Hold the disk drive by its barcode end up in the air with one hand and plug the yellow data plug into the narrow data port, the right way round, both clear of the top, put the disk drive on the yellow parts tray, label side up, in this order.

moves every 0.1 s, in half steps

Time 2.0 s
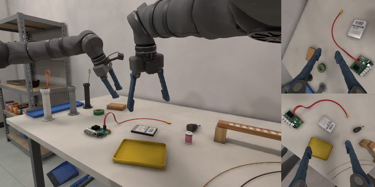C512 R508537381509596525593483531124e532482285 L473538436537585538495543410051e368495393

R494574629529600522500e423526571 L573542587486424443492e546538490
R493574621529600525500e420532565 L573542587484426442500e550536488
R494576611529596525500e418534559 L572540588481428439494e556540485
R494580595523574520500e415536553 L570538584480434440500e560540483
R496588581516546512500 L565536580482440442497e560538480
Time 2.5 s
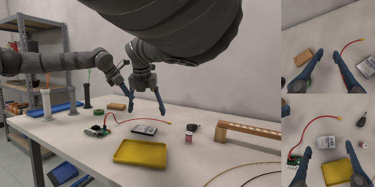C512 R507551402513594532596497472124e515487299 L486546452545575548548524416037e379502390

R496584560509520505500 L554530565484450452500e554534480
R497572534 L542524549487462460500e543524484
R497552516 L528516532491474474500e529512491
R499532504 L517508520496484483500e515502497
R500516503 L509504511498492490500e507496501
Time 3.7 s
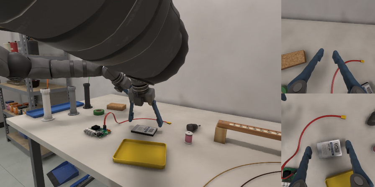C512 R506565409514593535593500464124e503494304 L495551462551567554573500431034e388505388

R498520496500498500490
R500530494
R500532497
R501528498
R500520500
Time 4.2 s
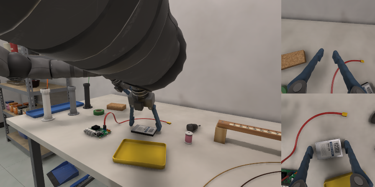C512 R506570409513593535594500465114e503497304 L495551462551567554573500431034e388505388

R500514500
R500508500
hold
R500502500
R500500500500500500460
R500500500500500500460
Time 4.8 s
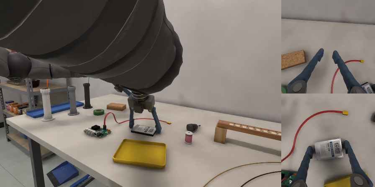C512 R506572409513593535594500465114e502498304 L495551462551567554573500431034e388505388

R500500500500500500460
hold
R500500500500500500460
R500500500500500500490
R500500500500500500490
R500500500500500500490
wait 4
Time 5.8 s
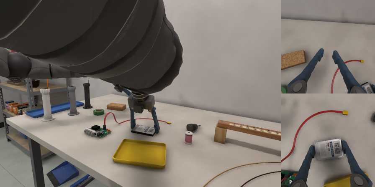C512 R506572409513593535594500465098e502498304 L495551462551567554573500431034e388505388

R500478497
R502454489
R514430472500502500500
R528424453500504500500
R549440434499506502500
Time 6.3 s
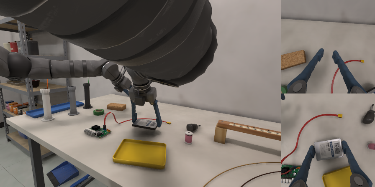C512 R509562404514592535593500463098e510494300 L495551462551567554573500431034e388505388

R566464420499508502500 L503502497
R580484410499510502500 L513504490
R585496407499512502500 L528506479
R587500406499512502500 L547508467
R585502407499512502500 L559510456501502498500e539494494
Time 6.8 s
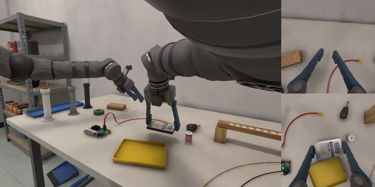C512 R524559387516592534590500457098e530492285 L500552459551567554573500431034e390506387

R585500407499512502500 L567512450e545482497
R585500407499512502500 L570514447e548478496
R586502410497512500500 L571514448e553476493
R583510413498512499500 L571516448500502500500e557480489
R569532430 L571514448e560478488
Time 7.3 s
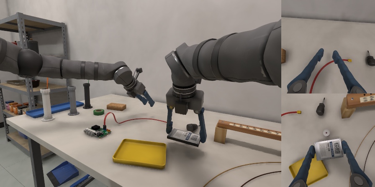C512 R540560371519593533587500450098e542492267 L512554450552566554572500431034e400502386

R550554448500506500500 L571514448500502500500e561474487
R529564472 L571512445500502500500e563474483
R513560488 L571512448e566476478
R505542497 L571516448501502498500e568476474
R501526498 L570520449e570478471
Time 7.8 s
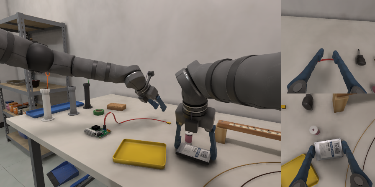C512 R546571364519593532585500448098e543498261 L528557438553566553571500430034e413498382

R500514500 L565524453e567486465
R500508500500500500516 L557526459500502500500e562496461
L543528468e551504465
L532526478
L517518486
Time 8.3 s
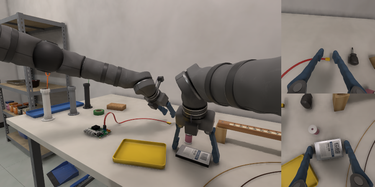C512 R546572364519593532585500448115e543499261 L538563431554566553570500429034e425497375

hold
hold
hold
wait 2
R501488498 L503506505500500500494
R500472497 L506510511501500498483
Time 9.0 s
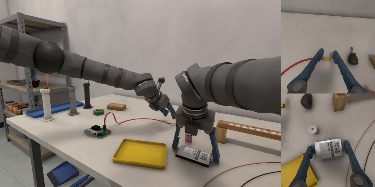C512 R546572364519593532585500448115e543499261 L538563431554566553570500429034e426497374

R504454493 L513518516503500497500
R507444485 L513524519504500498481
R511448478499508504500 L513530516504500498500
R517460475501518508497 L508532512
R514476478498534517500 L505528507503500497500
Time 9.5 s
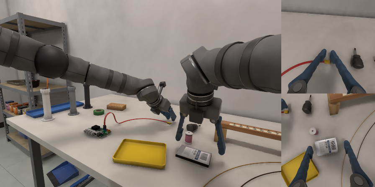C512 R548562361519593531582502443115e546494258 L541569434555564554570500429015e432501368

R510488485499550523495 L502524504
R508494491498560527500 L498516496501502498500
R505498494495566527500 L498508490500504500500
R505498494495566527500e488512524 L496502483499506502500
R504500495493568526496 L494500476497508503500
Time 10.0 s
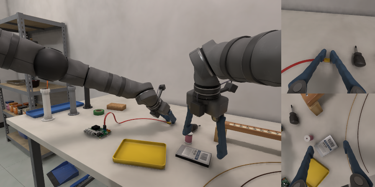C512 R550561359513597523551513415106e545494260 L540571433556564553569500427015e431503367

R505500494495568524500 L489500464496514505500
R504502495493568523500 L486500446498520506500e451486548
R507502495493570520500 L480500438496524507500
R505502497490570521496 L479502429495526506500
R505502497490570518500 L476504429495526506500
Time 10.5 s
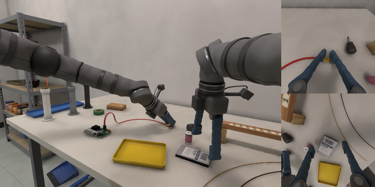C512 R551561358506599513503513401102e542496265 L538571422560567544558501419015e422500376

R505500497488570516500 L474504430495528506500
R504500495487570515500 L472502431495528506500
R504502495487568515496 L471500433495528506500
R504506498487560512500 L469502431495528506500
R506510500489550509500e485490529 L468500433495528509500
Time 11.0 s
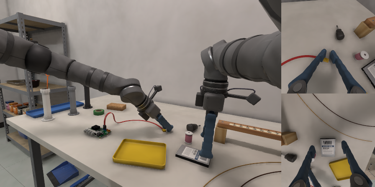C512 R552562357499600504458503409098e539495272 L532571408564570530542501409015e412498382

R506518502493532505500e488492524 L465502433495528512500
R503522503496518502500 L462506433495528515500
R503518503 L460508433495528512500
L458510435495528512500e474474517
L459510438495526512500
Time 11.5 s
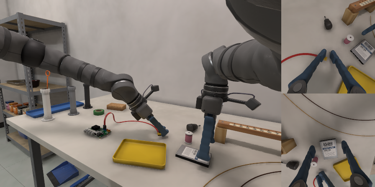C512 R552565358498600501448500415098e537494275 L525570396564575517524502403015e406493387

L462510443494524510500
L468510454495520509500
L475508465495516506504
L484496478
L488482492493500505507
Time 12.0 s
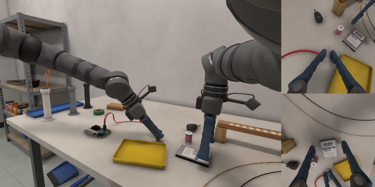C512 R552565358498600501448500415098e537494275 L520570388562578508512501401015e402490389

L492480501480476514500
L495480506462450525510
L493490505450428533500
L490496505449416538513
L487498502452412540500
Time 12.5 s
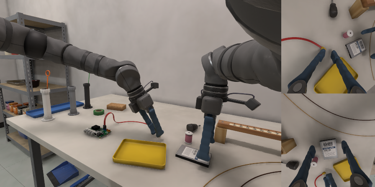C512 R552565358498600501448500415098e537494275 L518568389544590506550481416028e408486388

L488498505458408540509
L486500504463406542500
L485500505469406542500
L486498504478410541500
L488498505483416538503
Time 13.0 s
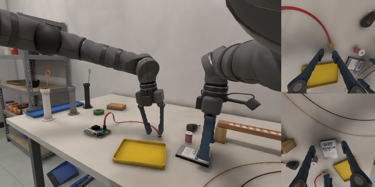C512 R552565358498600501448500415098e537494275 L515568390514599502594487468034e424483380

L489498504491430532500
L493498502495446524500
L496498502498468517500
hold
L499500502500494503500
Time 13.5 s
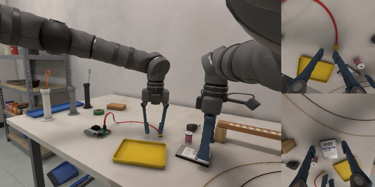C512 R552565358498600501448500415098e537494275 L514567390500600500600500497034e435482371

hold
hold
L500500500
hold
R500502500 L505500504504498501500
R500508500 L511502515511494502500
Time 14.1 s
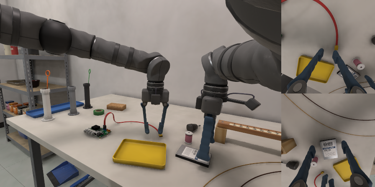C512 R552565358498600501448500415098e537494275 L514568391500600501600500499034e435482371

R500516500500500500495 L522502527523488501500
R500524500 L530504539533484502500
R499528502500500500489 L534506540537482503497
R500530500 L532514536536484502500
R500526500500500500497 L525520527526488501494
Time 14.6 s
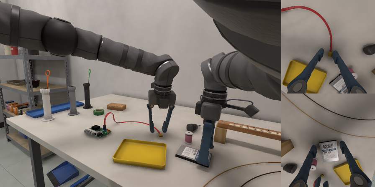C512 R552570358497600501448500415084e535496276 L520569398497598521600501509034e443484362

R498520499 L513524516516492500500
R500516500 L506522508
R500514500 L503520503
R500512500 L502516501
R500510500 L500510500
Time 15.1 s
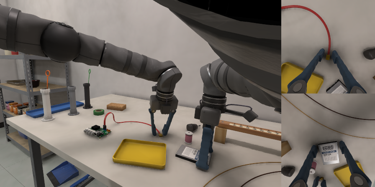C512 R552573358498600501448500415084e535498276 L521573399496597525599500512027e447488355

L500506500
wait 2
R500502500500500500460 L500506500500500500490
R500502500500500500460 L500506500500500500490
R500502500500500500460 L500506500500500500490
hold
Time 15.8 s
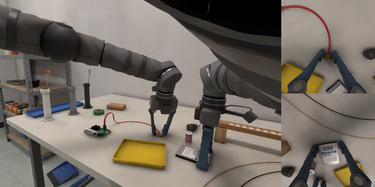C512 R552573358498600501448500415082e535498276 L521573399497597526599500512023e447488356

hold
R500502500500500500460 L498504499500500500493
R500504500500500500490
R500502500500500500490 L500504500500500500496
R500502500500500500490
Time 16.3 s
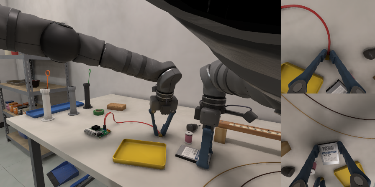C512 R552573358498600501448500415068e535498276 L521573399497597526599500512013e447488356

hold
hold
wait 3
L486504488500508500500
L473504476500516500500
L462504465500522500500
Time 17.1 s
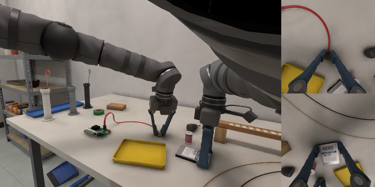C512 R552573358498600501448500415068e535498276 L520573398498596527600500509013e444486360

L457504461497524500510
L468504470497516500507
L480504483497510500500
hold
L495504496496502502500
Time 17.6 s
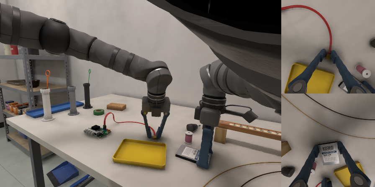C512 R552573358498600501448500415068e535498276 L515573393501596526600500498019e435482371

L498504499485500503500
L498502499470500501500
L499502502459498502500
L500500503457500500500
L502498501467500501500
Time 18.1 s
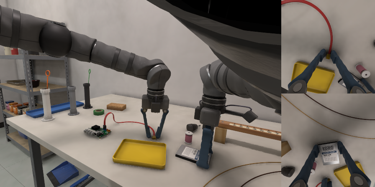C512 R552573358498600501448500415068e535498276 L514573393500600508600501498020e436485369

hold
hold
hold
hold
hold
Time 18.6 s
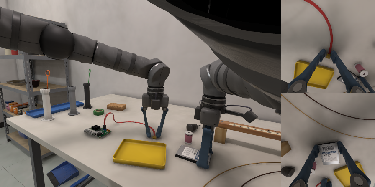C512 R552573358498600501448500415068e535498276 L514573393500600500600500498020e438486367

L503500503500512500493
L506500502500522500500
L506502502500522500500
hold
L502506501
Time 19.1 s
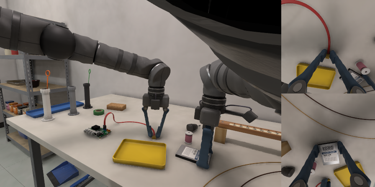C512 R552573358498600501448500415068e535498276 L515573394500600500599500487013e439486366

L500510500
L500510500
L500510500
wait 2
L499508502500500500493
L499508502500500500493
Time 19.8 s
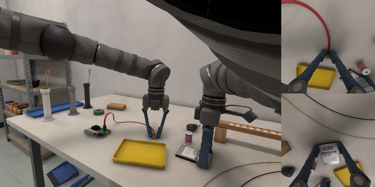C512 R552573358498600501448500415068e535498276 L515574393500600500599500487013e440487365

L499508502500500500493
hold
hold
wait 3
R500482500 L498486499
R498460499 L498462499
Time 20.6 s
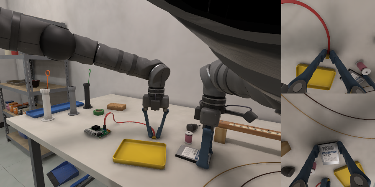C512 R552573358498600501448500415068e535498276 L515574394500600500599500487012e440487365

R494430495 L501430496
R488412487502502501500 L506408490500496500500
R475418473499522502500 L518410473500476500500
R462434459499546502500 L528426455499452502500
R445456445499566502500 L538450435499430502500
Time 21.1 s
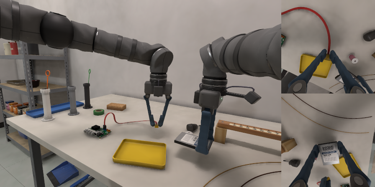C512 R549559354499600502440501420068e541492270 L517559390500600500600500497012e438477369

R434474433499574502500e534510427 L545470423500424500500
R432484428499574502500 L543484416500442500500
R435488431499568502500 L539492418
R446492443500558503500 L530496428
R458494456500544503500 L523498440
